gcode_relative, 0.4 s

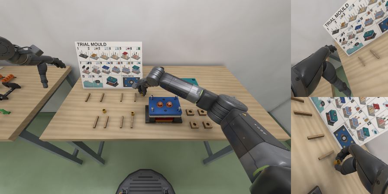R 574 20 32, 0 0 -100, 86 50 0, 12, tips 15 32 124, 24 60 125, 7 59 125, -10 41 57, -21 40 52. L 520 441 204, 1 0 -100, -100 -1 -1, 96, tips 15 31 112, 21 -123 112, 4 -124 113, -13 -124 110, -29 -120 89. Base. Head 0 46. Camera 91 3 529, 67 0 -74, 0 -100 0

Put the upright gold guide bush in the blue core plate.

T1 G91 G1 X-31.0 Y-54.2 Z49.9 A0.0 B0.0 C0.0 S0.0
T1 M100 (ring) -0.4 0.9 -1.2
